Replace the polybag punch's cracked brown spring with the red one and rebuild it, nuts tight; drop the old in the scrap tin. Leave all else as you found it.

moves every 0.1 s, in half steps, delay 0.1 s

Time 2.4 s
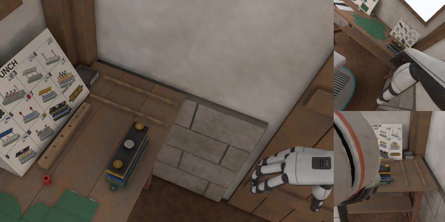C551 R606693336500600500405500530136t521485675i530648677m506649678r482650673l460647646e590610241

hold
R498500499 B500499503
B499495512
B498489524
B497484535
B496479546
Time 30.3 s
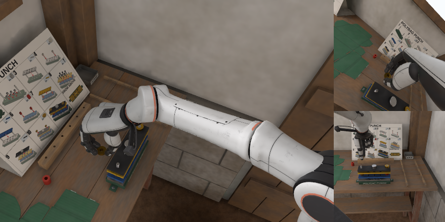C551 R475712375500600500405500530018t521547677i534584678m509587678r485560580l469559572e582614305

R450570519501508503500
R474592510
R489598504503502503500
R495592502
R498574499503502503500
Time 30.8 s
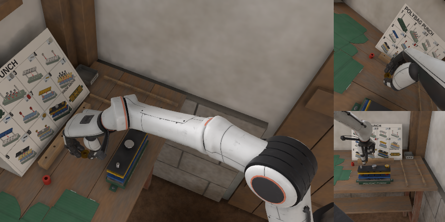C551 R462732381501600499407502535018t521547677i534584678m509587678r485560580l469559572e567622316

R501552498
R503534499
R503520499
R503510499
Rt503519494r500501499
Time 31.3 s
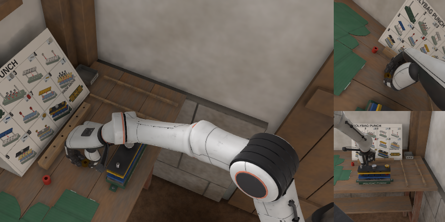C551 R462746381500600500407500536018t521547677i534584678m509587678r485560580l469559572e562626319

hold
hold
R503500499t501510497i499495498m500495498
R503498499t499500500i500499500m500500501r500499500
Rt500499500i500501500m500501500
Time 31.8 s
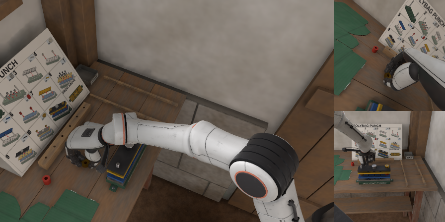C551 R462746381500600500407500536018t521546677i534585678m509587678r486561579l469559572e562626319

Rt500499500i500502500m500502500
Rt500499500i500503500m500503500
Rt500498500i500503500m500503500r500501500
Rt500492500i500509500m500509500r500500504l501498504
Rt500489499i500509499m500511499r500498505l500498504
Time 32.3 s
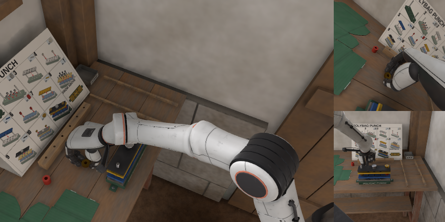C551 R462746381500600500407500536024t521544677i534588678m509590678r486560580l469559572e562626319

Rt501490499i500507500m500507499r500496506l501497505
Rt501496500m500501500r500498508l501498506
Rt500501500m500498500l501499505
R501494498t500503500m500498500r500501505l501500505
R501474498r500500503
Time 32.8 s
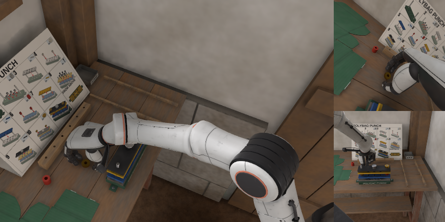C551 R462746381500600500407500536043t522533676i534597678m509599678r486557590l470555581e562626319

R503448499t500499500i500502500m500501500r500500502l500500502
R507422503500504500500
R512404507500510500500
R518396510501514498500
R525398513501518498500
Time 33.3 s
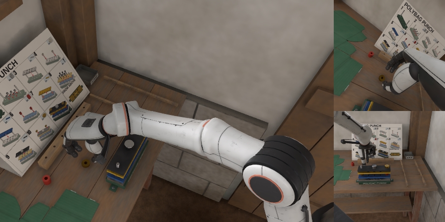C551 R463731382499600500408499540044t521534676i534599678m509599678r486557593l470555584e568621314

R532422516501524498500
R538452519499530497500
R542474523499534497500
R544486524501536498500
R544492524501536498500
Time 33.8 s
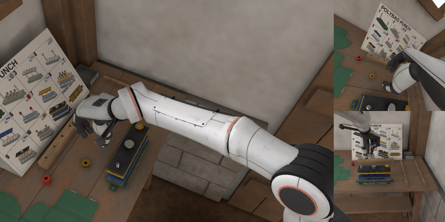C551 R472713387499600500421500561044t521534676i534599678m509599678r486557593l470555584e577616308

R546492525501536498500
R546494525501536498500
R546494525502538496500
R548494525502538496500
R546492525502536496500
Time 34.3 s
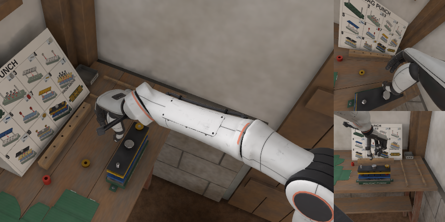C551 R484712393499600499447500585044t521534676i534599678m509599678r486557593l470555584e581614305

R546494525502536496500
R546496525501536498500
R546494525501536498500
R546494525502538496500
R541500522502538496500
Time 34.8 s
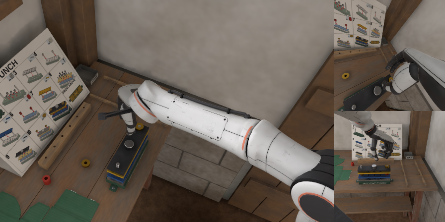C551 R496710400499600499478500598044t521534676i534599678m509599678r486557593l470555584e583613304

R534512517501534498500
R526534511501522498500
R516554507
R507548503
R504532500
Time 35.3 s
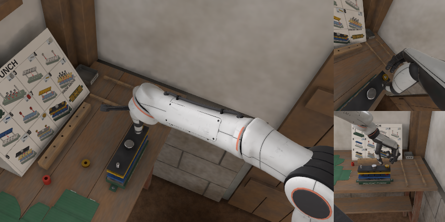C551 R504716405499600500502500600044t521534676i534599678m509599678r486557593l470555584e581615306

R502512496
hold
R501498498
Rt500502500i500496500m500497500
Rt500504500i500494500m500495500
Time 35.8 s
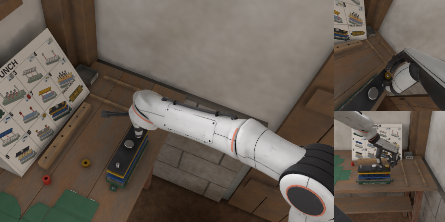C551 R505721405500600500502500600044t521534676i534599678m509599678r486557593l470555584e579615308

Ri500494500m500495500
Rt500503500i500494500m500495500
Rt500503500i500499499m500495500
Rm500495500
Rt500503500m500495500
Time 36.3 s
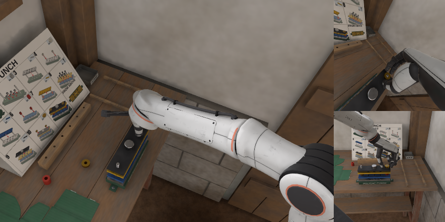C551 R505721405500600500502500600032t522538676i534593678m509591678r486557593l470555584e579615308

Rt500503500m500495500
Rt500503500i500501500m500495500
Rt500503501m500500499
Rt499503500m500501499
Rt499504500i500501501m500501500
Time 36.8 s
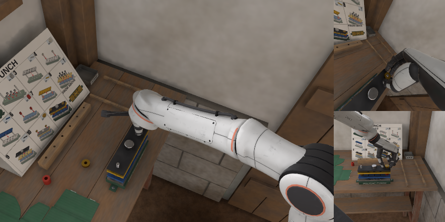C551 R505721405500600500502500600026t522543677i534595678m509586678r486557593l470555584e579615308

Rt500505500
Rt500504499i499499500m500498500
Rt501512496i499494498m500494497r500501497l501501497
Rt502521493i498490497m499489495r500500496l501501496
Rt502525491i499489497m499488494r500500496
Rt502525492m499487495r500500496l501501496
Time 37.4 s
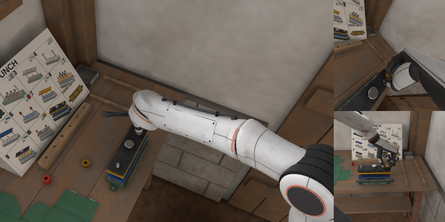C551 R505721405500600500502500600019t522547676i533589676m509586677r486557590l470556581e579615308

Rr500500496
Rt502524492r500501496l500501497
Rr500501496l500501497
R499498502500496500500r499501496l500501497
R499498502500478500500
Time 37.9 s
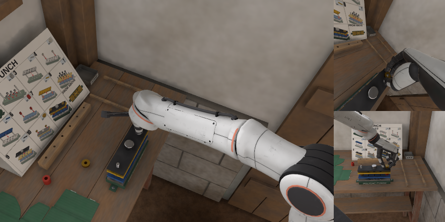C551 R505721405500600500502500600017t522548676i533588676m508585677r486558584l470558576e579615307

R500498500500458500500r499501497l500501497
R500498500500446500500
R500498500501446503500
R500498500501454503500t500524491r500502499l500500499
R498498499501460503500
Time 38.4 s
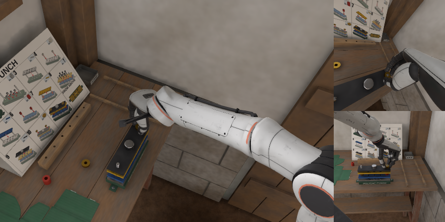C551 R505721405501600500462501593017t523548676i533588676m508585677r486559580l469559573e584614306

R498498499499464502500
R497498501499466502500
R497498501499464502500t499523492r500501499
R498498499499464502500
R496498498498464504500
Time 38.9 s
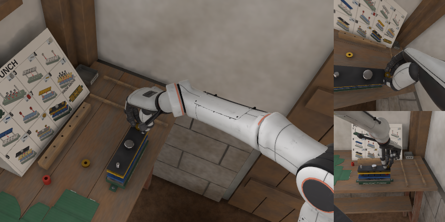C551 R505721405501600500433501574017t523548676i533588676m508585677r486561579l469559572e587614308

R496498498498464504500
R496498498499462502500
R496498498499460502500
R496498498499462502500
R495498498499456502500
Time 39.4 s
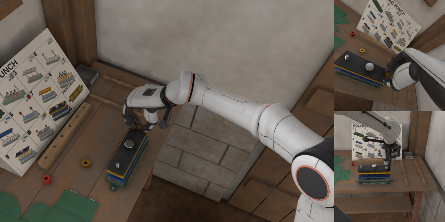C551 R506721405501600501411501546017t523548676i533588676m508585677r486561579l469559572e586615313

R495498498497444503500
R495496498497436503500
R495496496497430501500t498524491
R495498496497420501500
R495498496496416500500
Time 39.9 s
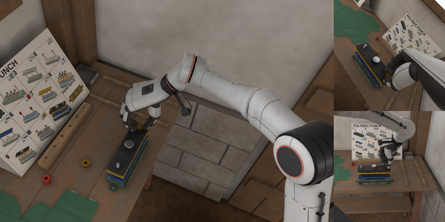C551 R506721406501600502401501489017t522548676i533588676m508585677r486561579l469559572e583621325

R495496496496444500500
R495496496496478500500
hold
hold
Rt499520494i499496499m500491496
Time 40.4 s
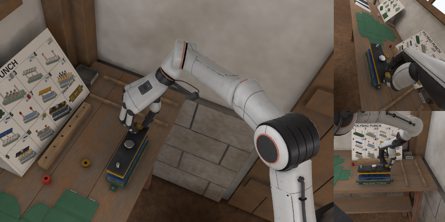C551 R505721406500600500410500456017t521548676i533587676m508585677r486561579l469559572e578629336

Rt500507498i500498500m500497499
Rt500499500i500501500m500501500
Rt500499500m500501500
R498498495t500499500i500502500m500502500
Rt500500499i500503500m500503500
Rt500499499i500503500m500503500
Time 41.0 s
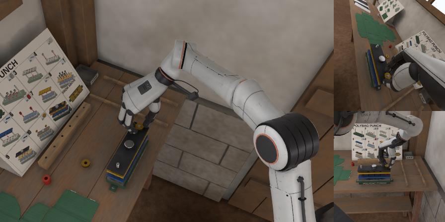C551 R505721405500600500410500457023t522543677i533589676m508587677r486561579l469559572e578629336

Ri500501500
R499498497i500498500
R493496495t500501500i500496500
R486494492
R478494499500502500500
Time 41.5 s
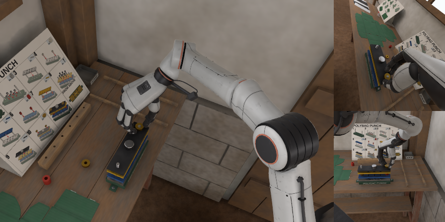C551 R504721405500600500410500457027t521540676i533588676m508589677r486561579l469559572e578629336

R475496511500504500500t500506499
R472498509500506500500t499510498
R468500499500506500500t499512498
R469500486502506501500t501513497
R475500478502508501500t504512497
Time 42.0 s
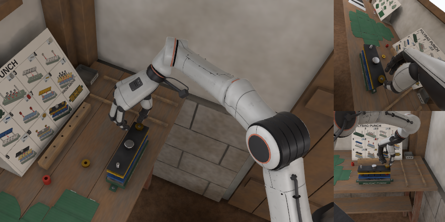C551 R497720407501600500408500460027t517539676i533587676m508589677r486561579l469559572e575631337

R487500470499508502500t506508498
R498500469499506502500t506503500r501500500l499500500
R508500471500506500500t505500501
R517498477502508501500t500493502i500502501m500503500r500499502l500499502
R523498486500508500500t498492502i500504501m501504500r499497509l502497507
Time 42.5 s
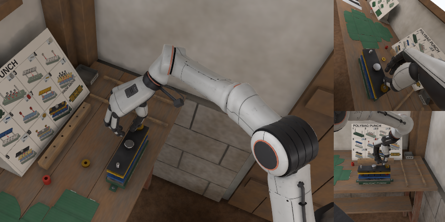C551 R496720400500600500406500466018t524549675i533587676m508589677r487561579l468559572e575627332

R528498495500506500500t498492501i500504501r499498507l502498505
R529498508500506500500t498490502
R529498519500506500500t497488502r500500503l501500502
R518500528500506500500t495489502
R510500533501506498500t493489502r500500503l500500502
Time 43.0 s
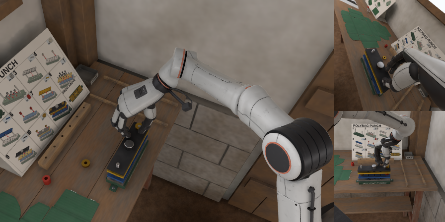C551 R502720401500600499404500473028t527543676i533592678m509593677r486558588l470556579e579624329

R496502533501504498500t491493501r500499502l500500502
R485500528502504501500t492499500l500500502
R478500516502506501500t496503499
R473498506502506501500t499505499
R471498496502506501500t501506499
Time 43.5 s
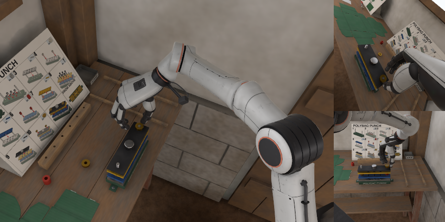C551 R499720408500600500402500478037t516533677i533592678m509593677r486557591l469556581e578627333

R473498486500506500500t503506499l501499501
R480498476500506500500t505507499
R490498467500506500500t507508500
R502498466500508500500t510506500
R513500466499508502500t513502501
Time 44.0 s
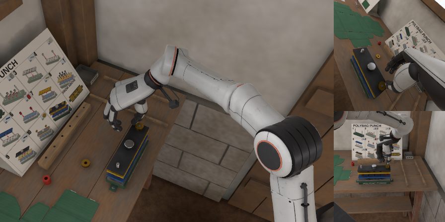C551 R494720405500600500402501483027t511544675i533592678m509593677r486557591l470555582e576626331

R525498474499508502500t515496502
R532498488500508500500t508493502
R531500503500508500500t504492502
R526500511500506500500t498495501r500500501
R520500520501506498500t495496500
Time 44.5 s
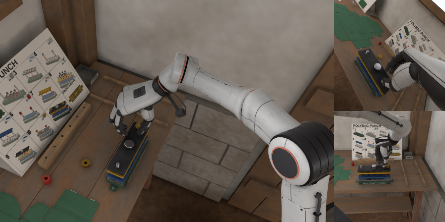C551 R500720401499600500401499490029t529542677i533592678m509593677r486557591l470555582e581621325

R513498525501506498500t493497500
R502496529500506500500t492499500
R490496528500506500500t491501499
R480498522500506500500t492505499
R471498511500506500500t495507498
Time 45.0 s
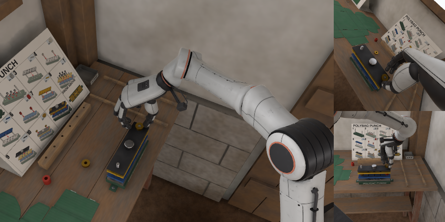C551 R502720408500600500400500496038t520533677i533592678m509593677r486557592l470555582e581623328

R469498502502506501500t499508498
R470498489502506501500t502509499
R477498479502506501500t505508499
R484498471502506501500t507507500
R496498465500506500500t508503500
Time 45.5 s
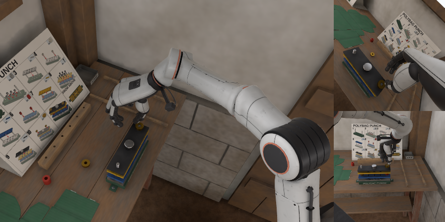C551 R495720408500600500400500501028t513543675i533592678m509593677r486557592l470555582e578624328

R505498463498506499500t512500501
R518498473500508500500t509495502
R525500483500508500500t506492502
R530500496500506500500t502490502
R531500505500506500500t499491502
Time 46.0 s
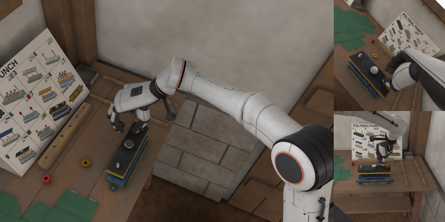C551 R498720401500600500400500507025t527545676i533592678m509593677r486557592l470555582e581620322

R526498516500506500500t497494501
R518498523500506500500t495495501
R507498529500506500500t493497500
R495500531501506498500t492500499
R484500526501506498500t493503499
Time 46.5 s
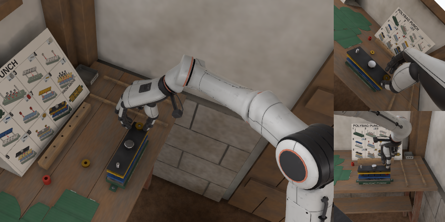C551 R503720407500600500401500513037t525533678i533592678m509593677r486557592l470555582e583619322

R475498517500506500500t495506499
R470496504502506501500t499508499
R470496493502506501500t502508499
R475498482500506500500t504509499
R479500473500506500500t507508499
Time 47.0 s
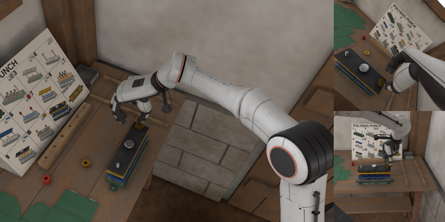C551 R497720411500600500402500519033t514538676i533592678m509593677r486557592l470555582e580622325

R488500467500506500500t509505500
R499500462499508502500t512501501
R513500466499508502500t512494502
R522500475500506500500t508491502
R529500489500506500500t503490502
